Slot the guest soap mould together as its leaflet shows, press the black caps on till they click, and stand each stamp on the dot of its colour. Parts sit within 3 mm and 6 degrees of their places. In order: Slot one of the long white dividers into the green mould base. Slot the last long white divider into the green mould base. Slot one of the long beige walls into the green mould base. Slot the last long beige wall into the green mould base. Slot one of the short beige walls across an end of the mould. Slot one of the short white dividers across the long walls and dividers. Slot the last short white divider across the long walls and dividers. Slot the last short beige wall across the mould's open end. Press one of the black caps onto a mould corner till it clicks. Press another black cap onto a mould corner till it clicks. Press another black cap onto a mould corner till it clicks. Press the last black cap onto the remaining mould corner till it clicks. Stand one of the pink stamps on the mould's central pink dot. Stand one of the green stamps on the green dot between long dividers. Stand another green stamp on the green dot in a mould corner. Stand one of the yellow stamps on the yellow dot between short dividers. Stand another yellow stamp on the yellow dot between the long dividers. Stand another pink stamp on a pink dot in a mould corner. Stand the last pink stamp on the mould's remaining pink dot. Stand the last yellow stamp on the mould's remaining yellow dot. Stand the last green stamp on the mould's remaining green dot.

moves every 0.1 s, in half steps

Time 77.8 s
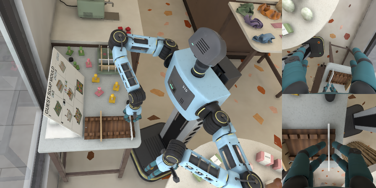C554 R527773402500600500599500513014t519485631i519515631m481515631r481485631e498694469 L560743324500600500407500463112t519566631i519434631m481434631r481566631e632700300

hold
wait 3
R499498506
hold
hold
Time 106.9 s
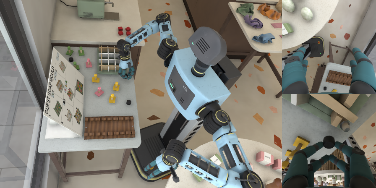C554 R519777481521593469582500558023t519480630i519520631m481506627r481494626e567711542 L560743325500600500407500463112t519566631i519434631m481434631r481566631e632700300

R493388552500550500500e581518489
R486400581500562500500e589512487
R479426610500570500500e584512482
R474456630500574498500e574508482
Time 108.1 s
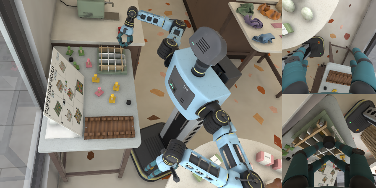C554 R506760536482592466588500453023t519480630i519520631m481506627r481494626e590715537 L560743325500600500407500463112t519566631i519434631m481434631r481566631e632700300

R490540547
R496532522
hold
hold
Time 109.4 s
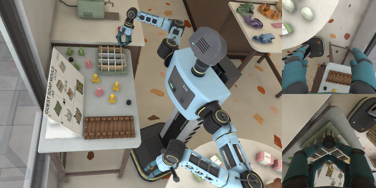C554 R504766543480593468584500446023t519480630i519520631m481506626r481494626e589715538 L560743325500600500407500463112t519566631i519434631m481434631r481566631e632700300

R496510499t500525489i500462479m500479487r500521487
R498512500
R500512500e496510499
R502512500
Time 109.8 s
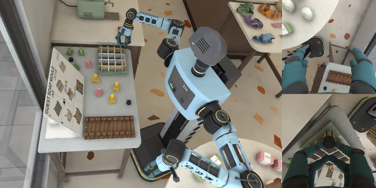C554 R503768543480593468584500446022t519481630i519520631m481505626r481495626e588716538 L560743325500600500407500463112t519566631i519434631m481434631r481566631e632700300

R502512500
R502512500
R502514500t500520493i500468484m500486492r500514492
R502514500t500513496i500477490m500494497r500506497
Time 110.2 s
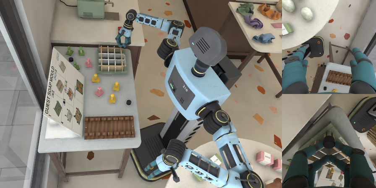C554 R504770543480593468584500446022t519481630i519520631m481505626r481495626e588717538 L560743325500600500407500463112t519566631i519434631m481434631r481566631e632700300

R502514500t500511497i500480493m500497499r500502499
R502514500t500513496i500478492m500495498r500504498
R500516500t500516495i500475490m500491496r500509496
R500516502t500518493i500471486m500488493r500512493
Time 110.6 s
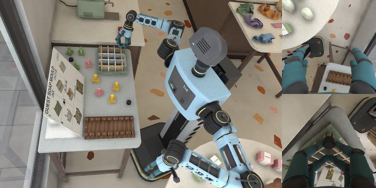C554 R504771542479593469584501446023t518480630i519520631m481506627r481494626e588717538 L560743324500600500407500463112t519566631i519434631m481434631r481566631e632700300

R500514502t500521492i500468484m500485491r500515491
R500508502t500523491i500465482m500482489r500518489
R500502502t500525489i500463479m500479487r500521487
R500498502
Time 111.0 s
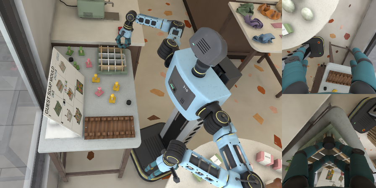C554 R504771542480593469584500446022t518481630i519519630m481505626r481495626e588717538 L560743324500600500407500463112t519566631i519434631m481434631r481566631e632700300

R502496502r500520487
hold
hold
R500500502500500500500
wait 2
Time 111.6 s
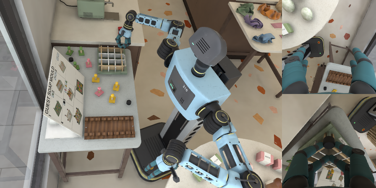C554 R504771542480593469584500446022t518481630i519519630m481505626r481495626e588717538 L560743324500600500407500463112t519566631i519434631m481434631r481566631e632700300

R502498502t500513496i500479492m500489494r500511494
Rt500499500i500499500m500500499r500501500
Rt500498500i500502500m500502500r500498500
Rt500496500i500504500m500504500r500496500
Rt500493500i500506500m500512502r500487502
Rt500493500i500507499m500514503r500485503
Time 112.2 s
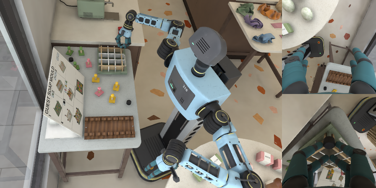C554 R504770543480593469584500446031t518476631i519524631m481510627r481490627e588717538 L560743325500600500407500463112t519566631i519434631m481434631r481566631e632700300

Rt501497501i500504500m500514504r500485504
R500498498t501500500i500501500m500510503r500490503
R498486498t500500501m500507502r500492502
R497464495t500499500m500505501e498496502
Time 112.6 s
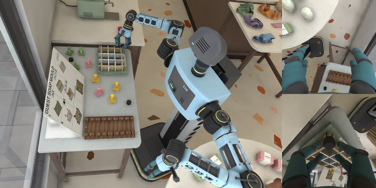C554 R504770543480593469584500446038t519473631i519528631m481524631r481476631e588716538 L560743325500600500407500463112t519566631i519434631m481434631r481566631e632700300

R477452478500504500500t500499500e485496506
R447452453498510502500e468496511
R415464427496520501500e449494516
R394478409495528503500e432496517
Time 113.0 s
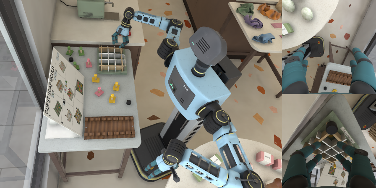C554 R497763537478593469581500442039t519472631i519527631m481527631r481473631e584715539 L560743325500600500407500463112t519566631i519434631m481434631r481566631e632700300

R380490405493534505500e418492517
R371496409493538507500e407494513
R363498420493540507500e395488509
R357498433494542509500e386480503
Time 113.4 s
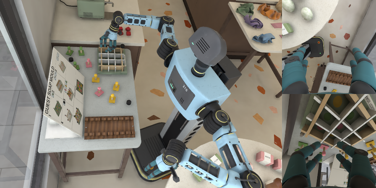C554 R476762522470591471568499427039t519472631i519527631m481527631r481473631e569714542 L560743325500600500407500463112t519566631i519434631m481434631r481566631e632700300

R351498446494544509500e379476494
R348498462496544510500
R346500474496542510500
R344506486498540512500
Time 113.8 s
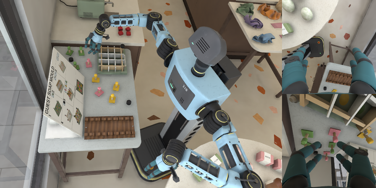C554 R451762515461589477549499413039t519472631i519527631m481527631r481473631e548709540 L560743325500600500407500463112t519566631i519434631m481434631r481566631e632700300

R359522494498538510500
R383542498500532510500
R419554501501524508500
R455556503
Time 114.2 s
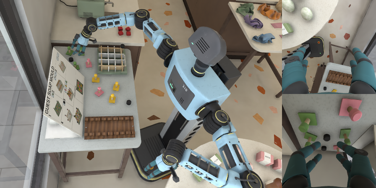C554 R430768514454587484532499405039t519472631i519527631m481527631r481473631e529703532 L560743325500600500407500463112t519566631i519434631m481434631r481566631e632700300

R483542503
R497524504
R502510502
hold
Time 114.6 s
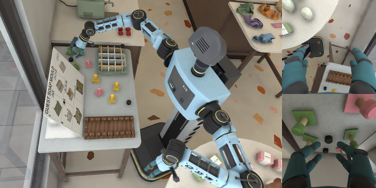C554 R427773515452587485530500405039t519472631i519527631m481527631r481473631e527703531 L560743325500600500407500463112t519566631i519434631m481434631r481566631e632700300

hold
hold
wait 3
R504496501
hold
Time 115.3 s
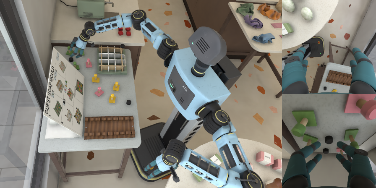C554 R427773515452587485530500405039t519472631i519527631m481527631r481473631e527703531 L560743325500600500407500463112t519566631i519434631m481434631r481566631e632700300

hold
hold
R492508497
R481518493
R469530489
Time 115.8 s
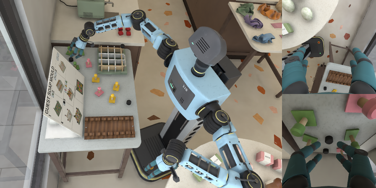C554 R426774515452587485530500404039t519472631i519527631m481527631r481473631e525703529 L560743325500600500407500463112t519566631i519434631m481434631r481566631e632700300

R464534486
R467536488
R473534489
R481528493
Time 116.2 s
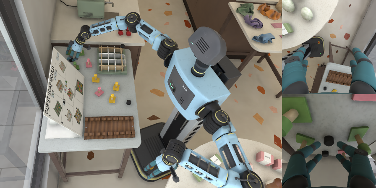C554 R420781513452587485530500405039t519472631i519527631m481527631r481473631e518704523 L560743325500600500407500463112t519566631i519434631m481434631r481566631e632700300

R487522496t500506500i500494500m500494500r500506500
R490514496t500512500i500488500m500488500r500512500
R494508497t500512500m500487500r500512500
Rt500504500i500497500m500497500r500503500
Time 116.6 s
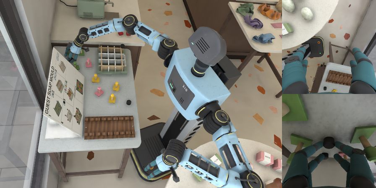C554 R418784512452587485530500405025t519480632i519521632m481518631r481482631e515706520 L560743325500600500407500463112t519566631i519434631m481434631r481566631e632700300

Rt500504498i500491497m500494497r500506497
Rt500509496i500483493m500488494r500512494
Rt500513494i500478491m500482492r500517492
Rm500486494
